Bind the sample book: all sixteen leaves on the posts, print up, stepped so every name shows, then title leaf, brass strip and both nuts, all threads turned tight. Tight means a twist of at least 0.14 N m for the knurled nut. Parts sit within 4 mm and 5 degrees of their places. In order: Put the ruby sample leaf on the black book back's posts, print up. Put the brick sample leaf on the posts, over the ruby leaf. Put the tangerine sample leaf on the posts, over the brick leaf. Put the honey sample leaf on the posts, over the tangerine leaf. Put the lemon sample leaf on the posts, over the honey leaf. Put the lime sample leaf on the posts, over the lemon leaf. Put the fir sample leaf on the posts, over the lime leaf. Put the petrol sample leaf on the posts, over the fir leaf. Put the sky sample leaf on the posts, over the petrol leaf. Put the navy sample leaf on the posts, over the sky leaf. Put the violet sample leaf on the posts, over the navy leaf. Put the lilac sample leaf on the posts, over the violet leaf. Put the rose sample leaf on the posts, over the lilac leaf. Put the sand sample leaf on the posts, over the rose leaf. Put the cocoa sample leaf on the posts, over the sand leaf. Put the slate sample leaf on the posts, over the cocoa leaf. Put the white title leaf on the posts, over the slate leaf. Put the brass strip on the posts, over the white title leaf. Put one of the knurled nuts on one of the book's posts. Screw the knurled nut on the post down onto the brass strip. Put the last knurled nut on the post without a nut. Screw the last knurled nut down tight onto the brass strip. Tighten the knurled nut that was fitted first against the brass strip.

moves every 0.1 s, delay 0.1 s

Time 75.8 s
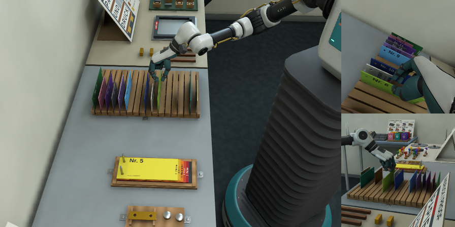C547 R489733515493597475400494505009t515535624i524559625m506559625r490540566l478539559e593691554

hold
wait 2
R500499499
R499500498
hold
hold
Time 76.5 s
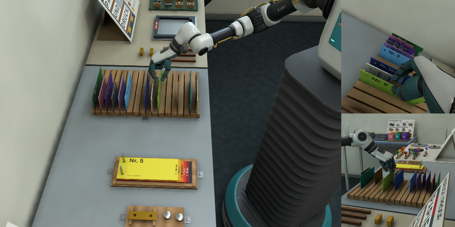C547 R489733515492596475400493505009t515535624i524559625m506559625r490540566l478539559e593690555

hold
R501503500
R501507500
R501509499
R501509499
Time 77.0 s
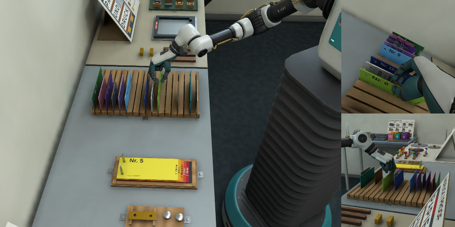C547 R489736515492596475400493505009t515535624i524559625m506559625r490540566l478539559e593691554

R500508499
R500507499
hold
R501500499
hold
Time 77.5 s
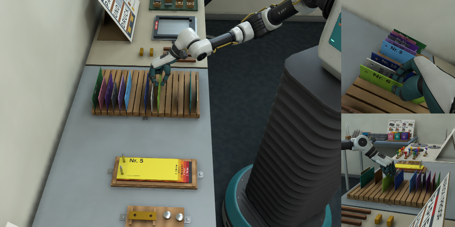C547 R489739515492596475400493505009t515535624i524559625m506559625r490540566l478539559e594694552

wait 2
Rt500504500i500495500m500495500
hold
Rt500504500i500495500m500495500
Rt500504500i500495500m500495500
Rt501502499i499498499m500499499
Rt501510496i498496497m499496497r500500498l501500499
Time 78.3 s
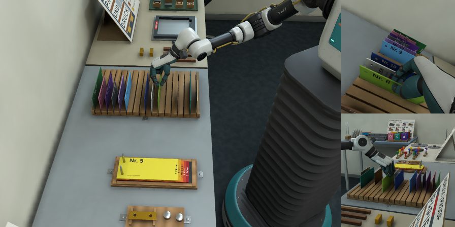C547 R489739515492596475400493505001t515538625i524554626m507554626r490540566l478539559e594694552

Rt502518493i498493497m499494496r500500497l501500497
Rt502519493i498492497m499492496r500500497
R501497499i498491497r500500497l501500497
R501488499i498490496m500491496r500500497
R500477498r500500497l500500498
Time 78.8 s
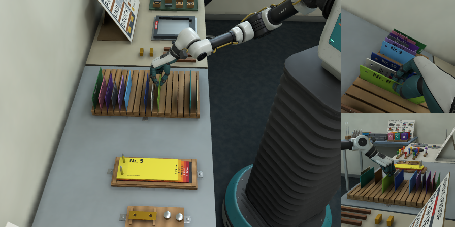C547 R489739515492596475400493505000t515540624i523553625m506553625r490540563l479539556e594693552

R500466493500500499500r500500497l500500498
R500460484500500498500
R499459466500500498500r500501497l500501498
R497463451500501497500
R495470446499507493500
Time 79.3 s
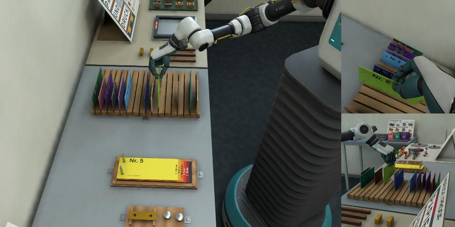C547 R489724509494597475400495505000t515540624i524553625m507553625r490540559l479540553e589691552

R493476451499514488500r499501499l500501499
R491485464497522482500
R489491476495527478500
R487496486493530477500i498492497r500501499l500501499
R487499490491530478500
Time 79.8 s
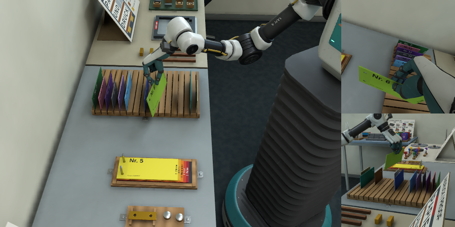C547 R485713487509595469408520533000t515540624i524553625m507553625r490542557l478541551e574698515

R487502492489530480500
R488504493487530482500
R489506493485530483500
R490508494484530485500
R491511494482531487500
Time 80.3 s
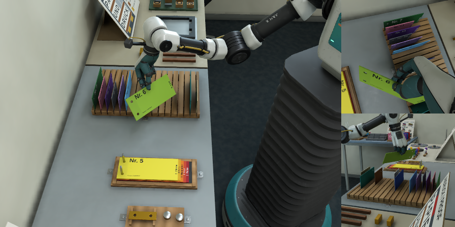C547 R478715482517579441449558563000t515540624i524553625m507553625r490542556l478542551e560687506

R492513495481531489500
R494514494480531491500
R496515494479531493500
R498517492479532496500
R500519492479532498500
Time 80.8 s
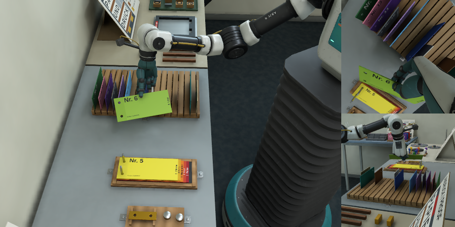C547 R472722478490552415496585553000t515540624i524553625m507553625r490542556l478542551e560687512

R502520490479531501500
R502520490480530503500
R503518490482527505500
R504516490485524505500
R504512492489519505500
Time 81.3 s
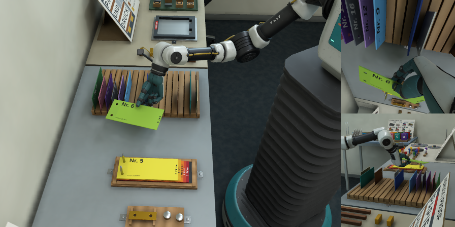C547 R470732473444521420514598516000t515540624i524553625m507553625r490542556l478542551e575698519

R503510494492514505500
R504512497494508503500
hold
R505514500497501500500
R504513501
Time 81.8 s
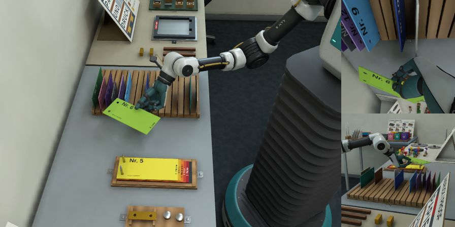C547 R470732471427510432511599503000t515540624i524552625m507553625r490542556l478542551e582703516

hold
hold
B499498503
B496493512
B493486525
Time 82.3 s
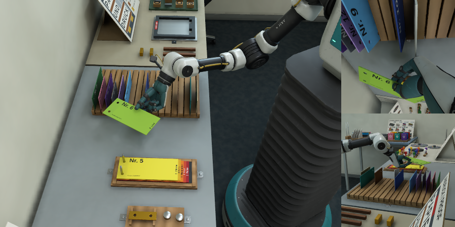C547 R469732471427511433512599504000t515540624i524552625m507553625r490542556l478542551e581703516

B490479537
B486473547
B484469555
B483466561
B483463565
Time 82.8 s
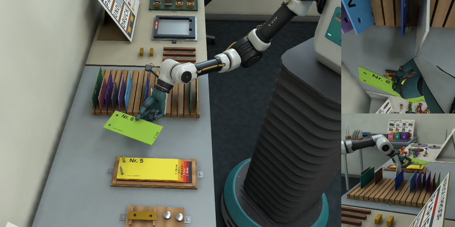C547 R471736459437510423512599503000t515540624i524552625m507553625r490542556l478542551e575703521

B482462567
B483463566
B483465563
B485469556
B487473548
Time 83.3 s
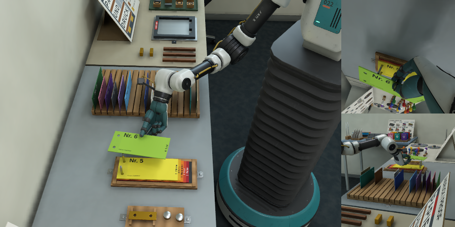C547 R476735439458508409509599504000t515540624i524552625m507553625r490542556l478542551e562704525

B489478539
B492485528
B496492515
hold
hold
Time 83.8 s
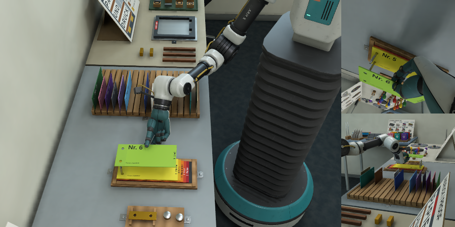C547 R480735429470508405508599505000t515540624i524552625m507553625r490542556l478542551e555704525

hold
hold
hold
hold
hold
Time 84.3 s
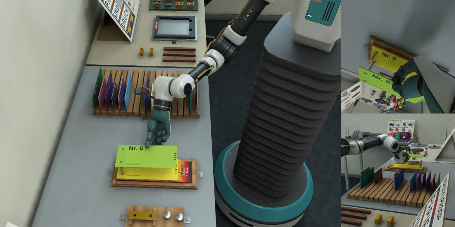C547 R480736429471508405508599506000t515540624i524552625m507553625r490542556l478542551e555704525

hold
hold
R499501501499500500500
R497505502498500499500
R497507502
R498507502499500499500
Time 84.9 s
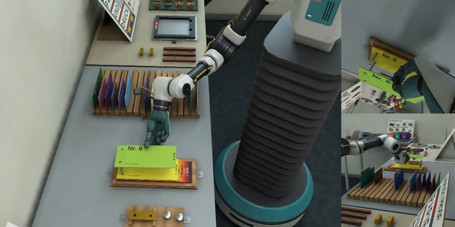C547 R479737429471507405509599504000t515540624i524552625m507553625r490542556l478542551e554703525

R500507501
R500505500
R501505500
R502505500
R502505500
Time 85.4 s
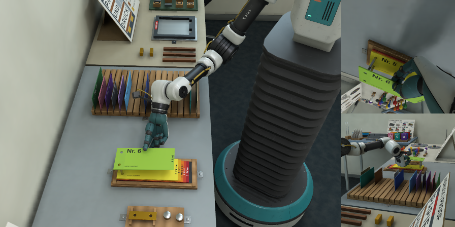C547 R478741430471506405510599503000t515540624i524552625m507553625r490542556l478542551e554703524

R501505500
R501505500
R501505500
hold
R501500500
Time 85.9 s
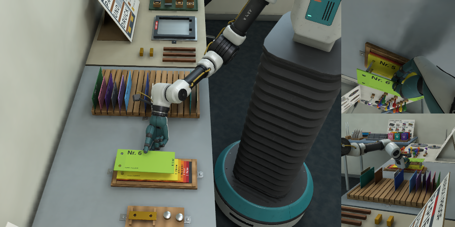C547 R478744429471506405510599503000t515540624i524552625m508554625r490542556l478542551e554703523

hold
hold
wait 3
R502497501
hold
hold
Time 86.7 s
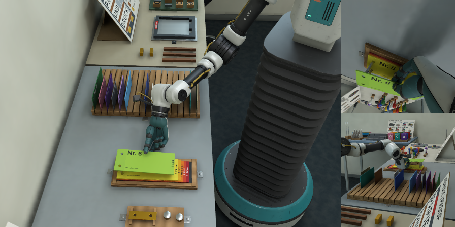C547 R479745429471506405510599504000t514540624i524552625m508554625r490542556l478542551e554703523

hold
R501495500
R501492500
hold
hold
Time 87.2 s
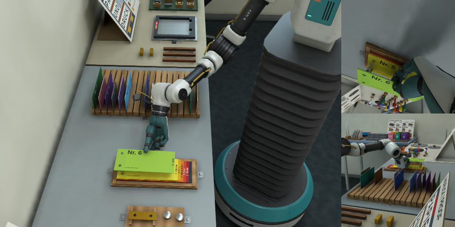C547 R479743430471506405510599504000t515540624i524552625m508554625r490542556l478542551e554703524

hold
R502496501499500498500
R502494501500499495500
R501493501500499495500
R501495500500499496500t503518493m498490495r500501500
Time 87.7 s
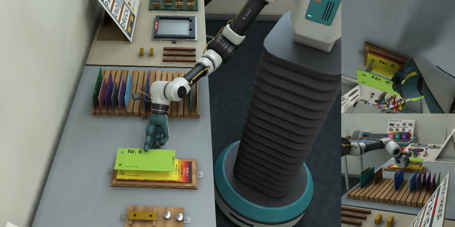C547 R479742430472508404514599504000t515540624i524552625m508554625r490542556l478542551e553703525

R501499500
R501503500
R501505500
R502505500
R502502500
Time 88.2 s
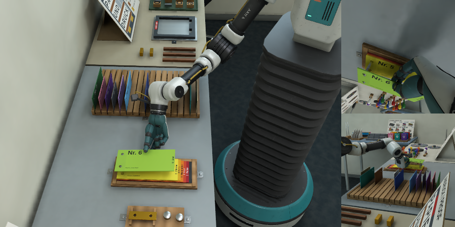C547 R479744430472508404517598504000t515540624i524552625m507553625r490543556l478542551e552702524

hold
hold
R501502500t503516493i498493497m499491495
R501507500501500500500t503514495i498495498m499492496
R501508500503500500500t502512496m499493496
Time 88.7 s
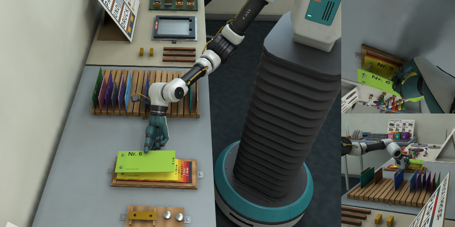C547 R479746430472508404517598504000t515540624i524552625m507553625r490543556l478542551e552702524

R501506500505500499500t502510496i499496498
R501504500509500499500m499495497
R502502500511500499500t502509497i499496499
R502499499508500499500i499497499m499496498
Rt501508498
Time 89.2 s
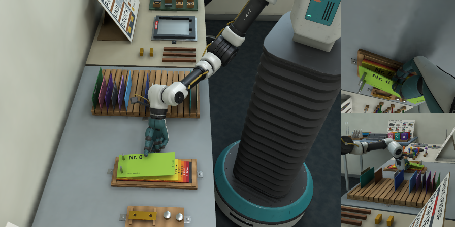C547 R479749430473521406518597516000t515539624i524553625m507553625r490543556l478542551e552701519

hold
hold
R501497500t501504499i500498500m500498499
R501496500501500500500t500500499i500499500m500499500
R501495501508500500500t500498500i500502500m500502500
R502495502517500500500t500496500i500504500m500504500
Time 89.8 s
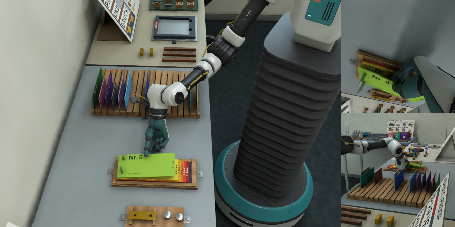C547 R479749430473523407519596518000t515538624i524553626m507554625r490543556l478542551e552701518

R502495502523500499500i500504500
R501496503526500499500t500499500
R501495503526500499500
R501494504524500500500m500499499
R499488508517495501500
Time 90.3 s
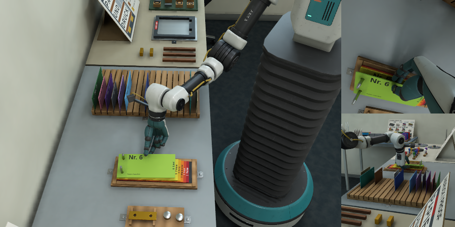C547 R479749432474557422520582553007t515535624i524557626m507558625r490543556l478542551e552696503

R496481515511489501500
R488474525508484502500i500501500m500501500r500499501l500500501
R481471531508480503500r500498503l500498504
R473470539510476505500t500499500i500501500r500497504l501497504
R466469544511473506500i500501500r500499506l500499503
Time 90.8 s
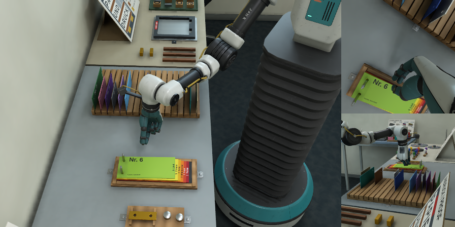C547 R475740442487572432504569572007t515536624i524558626m507558625r490542557l478542552e546692502

R462471549512473507500l501498503
R460473551512473509500r500500502l501498503
R459478553511473510500r500500502l501499503
R459482554510473510500r500500502
R458486554510473512500r500500502
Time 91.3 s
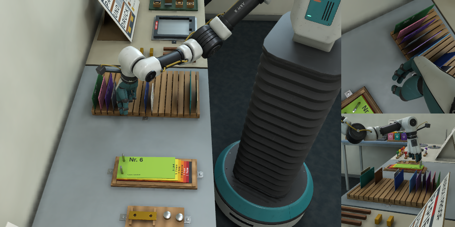C547 R455728467506584446460551576009t515535624i524559626m507559625r490540563l479538557e534685514

R458489553510473513500r500500502l500500501
R459494555509472515500
R461499555509471516500l500501501
R466505552507471517500
R471510547506471518500
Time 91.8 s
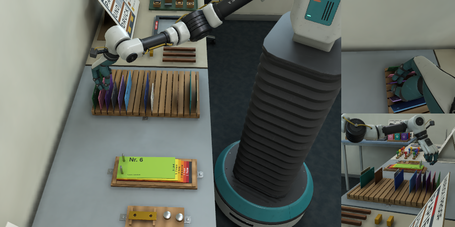C547 R433725496508594466418525551009t515535624i524559626m507559625r490541566l479539559e526679532

R480513539504474517500
R488514529503478515500
R495512520502482512500
R499510513501486510500
R501505507500492506500
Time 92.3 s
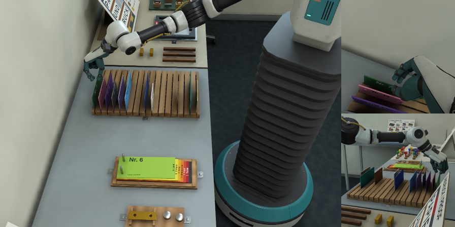C547 R423732515495597475401498512009t515535624i524559626m507559625r490541566l479539560e527678549

hold
hold
hold
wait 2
R503498499
hold
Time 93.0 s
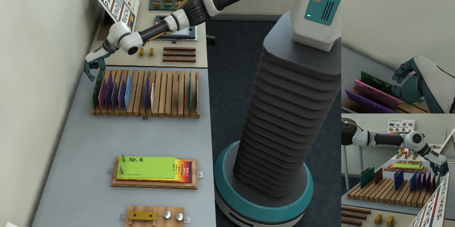C547 R422733517492596474400493504009t515535624i524559626m507559625r490541566l479539560e528678552

R503499499
hold
R502498500
hold
R502501500
